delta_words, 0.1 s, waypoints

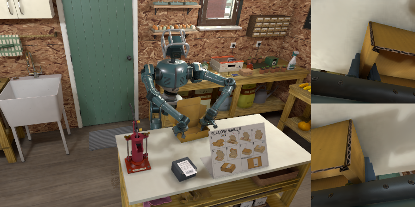R 203 1072 1383, -16 89 42, -93 1 -36, 9. L 423 1068 1456, -13 95 27, -93 -2 -36, 15. Base. Camera 1090, 2 50 87, 100 -3 0

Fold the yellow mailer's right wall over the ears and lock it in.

R left 4 down 5 tipaway 2 ccw 1 tipleft 1 close 9 L right 4 down 7 away 1 tipaway 1 tipright 1 close 7 B500500500
